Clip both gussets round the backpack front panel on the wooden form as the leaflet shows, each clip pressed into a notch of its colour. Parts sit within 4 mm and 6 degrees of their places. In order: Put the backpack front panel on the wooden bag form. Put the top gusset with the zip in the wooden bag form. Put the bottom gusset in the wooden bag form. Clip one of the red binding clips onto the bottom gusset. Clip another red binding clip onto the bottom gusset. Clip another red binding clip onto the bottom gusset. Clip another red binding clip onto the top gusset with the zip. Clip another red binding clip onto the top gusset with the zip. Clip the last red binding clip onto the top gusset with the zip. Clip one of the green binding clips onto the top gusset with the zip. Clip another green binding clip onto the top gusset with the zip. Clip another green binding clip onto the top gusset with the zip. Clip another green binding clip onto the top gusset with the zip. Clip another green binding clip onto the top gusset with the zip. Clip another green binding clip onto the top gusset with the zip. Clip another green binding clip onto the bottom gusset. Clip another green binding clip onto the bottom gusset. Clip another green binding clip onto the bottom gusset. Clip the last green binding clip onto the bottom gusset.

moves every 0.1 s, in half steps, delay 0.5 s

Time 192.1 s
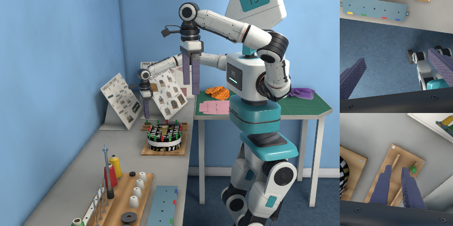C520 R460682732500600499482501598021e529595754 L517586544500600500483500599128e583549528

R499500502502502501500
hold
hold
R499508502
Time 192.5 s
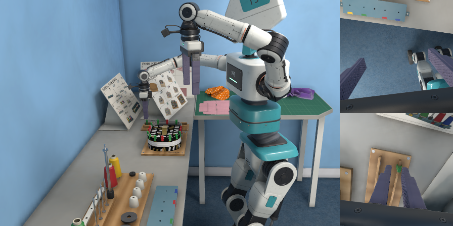C520 R458685740500600500507500600021e529598754 L517586544500600500483500599128e583549528

R500514500
R500520500
R500524500
R500520500
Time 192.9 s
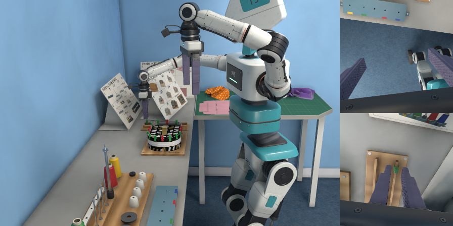C520 R458685741500600500511500599021e529598754 L517586544500600500483500599128e583549528

R500512500
hold
hold
R500500500500500500479
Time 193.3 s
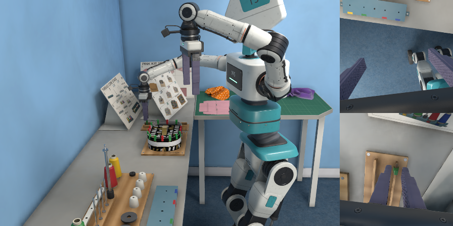C520 R458688741500600500511500599021e529599753 L517586544500600500483500599128e583549528

hold
hold
hold
hold
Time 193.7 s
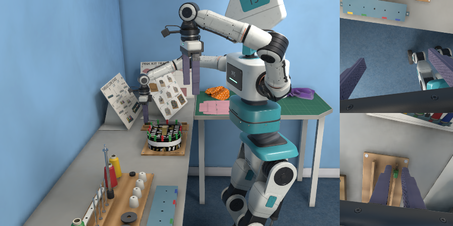C520 R458691741500600500511500599021e529600753 L517586544500600500483500599128e583549528

hold
R500498500
R500490500
R500480500500496500500
R504464495500486500500e508476506
R510454489500476500500
R522460477500470500500
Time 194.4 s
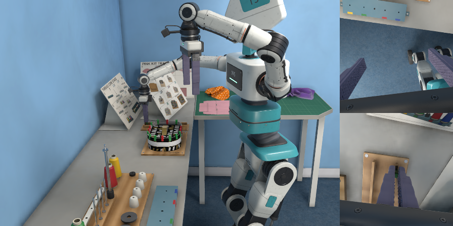C520 R458691741500600500511500599007e529600753 L517586544500600500483500599128e583549528

R536472466498464499500
R543478456498462499500
R546480453501462498500
R547482451501462498500
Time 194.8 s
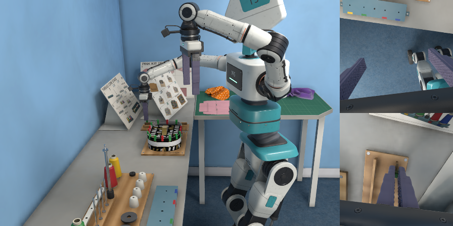C520 R458687741500600500506500600007e530598754 L517586544500600500483500599128e583549528

R547482451499462497500
R549482452498462499500
R547482451498462499500
R547482451499462497500e510490507
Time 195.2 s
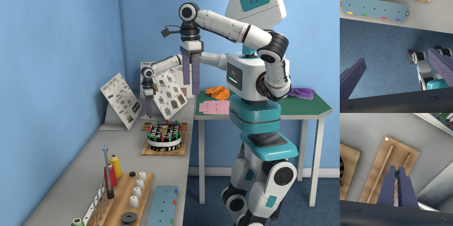C520 R465679734499600500479500598007e535594759 L517586544500600500483500599128e583549528

R547482451499462497500e504490502
R547484451500462500500e504494502
R546484453500462500500e504492502
R546482453499462497500
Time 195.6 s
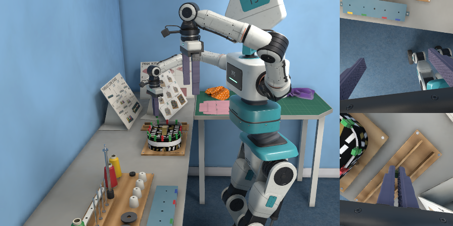C520 R476675723499600500451499587007e539593762 L517586544500600500483500599128e583549528

R547484451499462497500
R548486450498462499500
R549490452500462500500
R549496452501464498500
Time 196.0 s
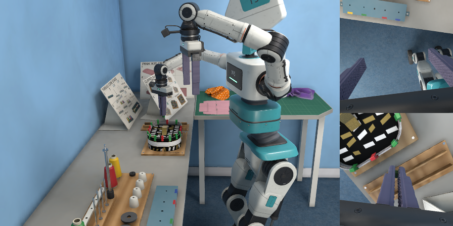C520 R487671712499600500428499569007e541592763 L517586544500600500483500599128e584549528

R547500451499464497500
R544506454498462499500
R538510462498464499500e484494486
R524514476498474499500
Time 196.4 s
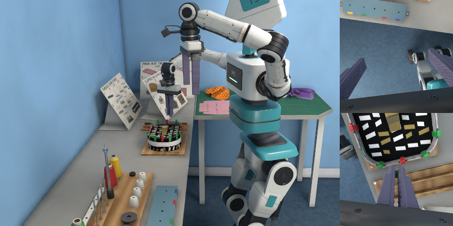C520 R497667702500600500411500545007e540590763 L517586544500600500483500599128e584549528

R512514488500484500500
R504510495500492500500
hold
hold
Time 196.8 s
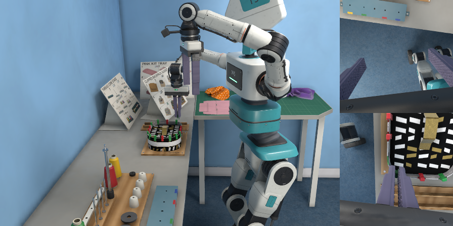C520 R508667691500600500401500517007e537589760 L517586544500600500483500599128e584549528

hold
R500506500
R499514502
R497522501
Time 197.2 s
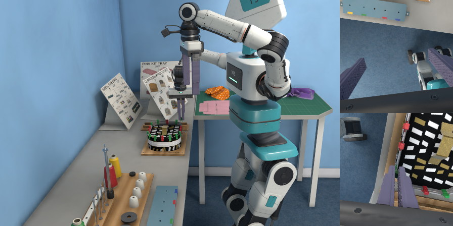C520 R511670688500600500400500503007e534589758 L517586544500600500483500599128e584549528

R497528501
R500528500
R500524500
R500518500
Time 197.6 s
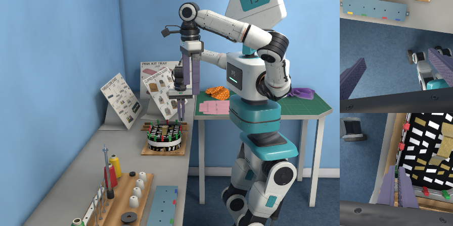C520 R511671688500600500400500503007e534589758 L517586544500600500483500599128e584549528

R500518500
hold
hold
R499512502
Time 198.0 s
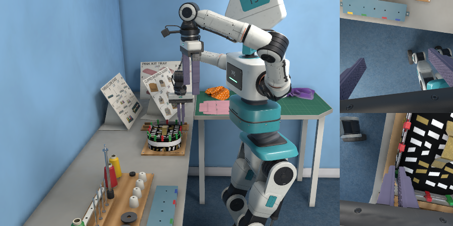C520 R511677688500600500400500503007e534591757 L517586544500600500483500599128e584549528

R499504502
R500496500
R500490500
R500490500
hold
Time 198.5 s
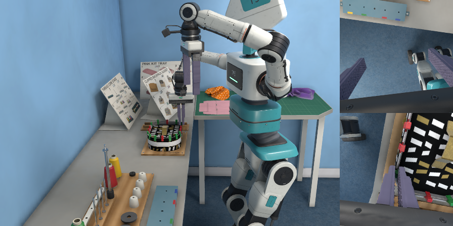C520 R511677688500600500400500503007e533592757 L517586544500600500483500599128e584549528

hold
hold
R500502500
R500506500
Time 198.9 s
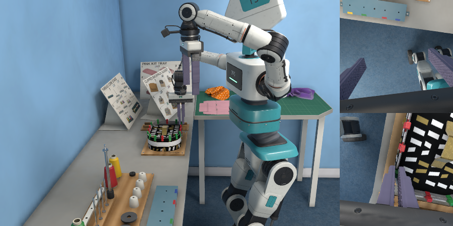C520 R511676688500600500400500503007e534592758 L517586544500600500483500599128e583549528

R500508500
R500506500500500500514
hold
hold
hold
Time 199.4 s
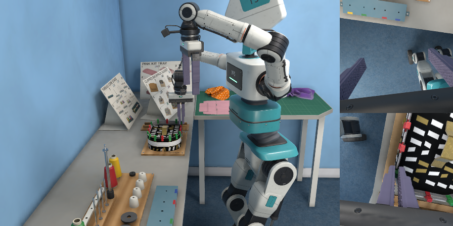C520 R511676688500600500400500503007e534592758 L517586544500600500483500599128e584549528

hold
R500492500
R499480502500500500539
R501462507e512482508
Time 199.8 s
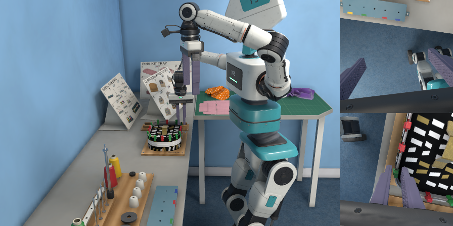C520 R511677688500600500400500503021e534592758 L517586544500600500483500599128e584549528

R505448518e522480515
R509436533e539482529
R513430548
R514430555
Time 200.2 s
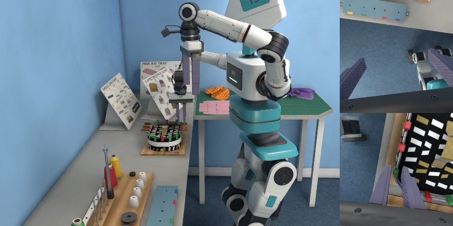C520 R511676688500600500400500503031e534592758 L517586544500600500483500599128e584549528

R514436555
R511450543
R507468528
R503486512
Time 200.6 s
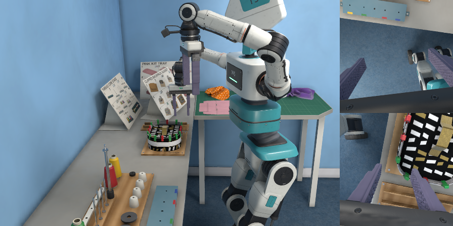C520 R512663693500600499400500503060e539588762 L517586544500600500483500599128e584549528

hold
hold
hold
hold
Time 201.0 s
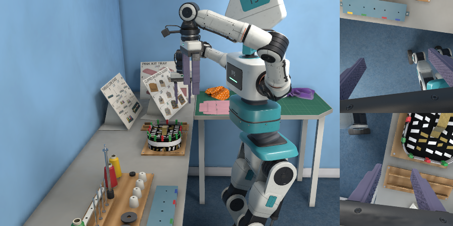C520 R515650704500600499400500503060e551589769 L517586544500600500483500599128e583549528

hold
hold
hold
hold
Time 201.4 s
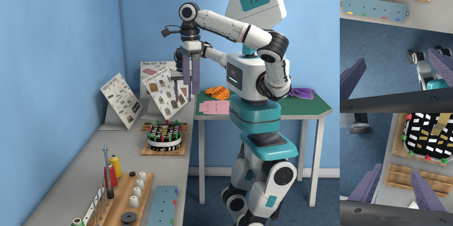C520 R515649705500600500400500503060e552589770 L517586544500600500483500599128e584549528

hold
hold
hold
hold
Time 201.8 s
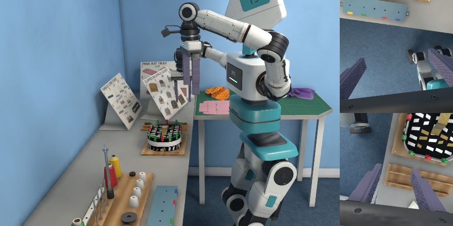C520 R515649705500600500400500503060e552589770 L517586544500600500483500599128e584549528

hold
hold
hold
hold
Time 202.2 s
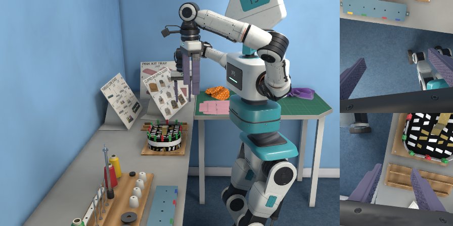C520 R515649705500600500400500503060e552589770 L517586544500600500483500599128e584549528

done
